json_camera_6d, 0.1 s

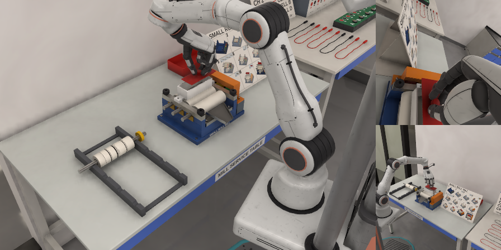R 41 -213 1455, 1 77 64, 95 -20 22, 9, tips 22 51 177, 34 81 178, 9 82 178, -14 61 79, -31 59 72. Base. Camera 1762, 0 -78 -63
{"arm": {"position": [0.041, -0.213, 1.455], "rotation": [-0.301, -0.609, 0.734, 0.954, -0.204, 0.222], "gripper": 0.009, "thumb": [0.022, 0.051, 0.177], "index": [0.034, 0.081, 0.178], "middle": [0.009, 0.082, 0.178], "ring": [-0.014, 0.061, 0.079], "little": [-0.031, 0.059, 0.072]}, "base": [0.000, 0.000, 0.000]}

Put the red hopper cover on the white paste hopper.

{"arm": {"position": [0.025, -0.206, 1.451], "rotation": [-0.259, -0.611, 0.748, 0.966, -0.170, 0.195], "gripper": 0.000, "thumb": [0.023, 0.062, 0.174], "index": [0.033, 0.075, 0.176], "middle": [0.009, 0.076, 0.176], "ring": [-0.014, 0.061, 0.079], "little": [-0.031, 0.059, 0.072]}, "base": [0.000, 0.000, 0.000]}
